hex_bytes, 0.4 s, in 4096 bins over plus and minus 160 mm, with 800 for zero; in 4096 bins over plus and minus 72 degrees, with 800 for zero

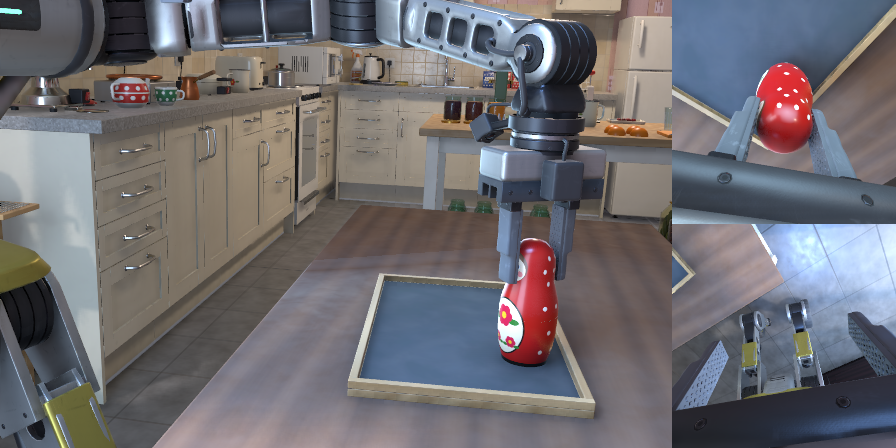R -135 -44 428, 0 100 0, -49 0 -87, 110. L 203 199 674, 0 100 0, 96 0 29, 43. Base. Camera 1104, 1 23 97, 100 -3 0

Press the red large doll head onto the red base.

80080080080080080000080380177F800800800B1B800800800
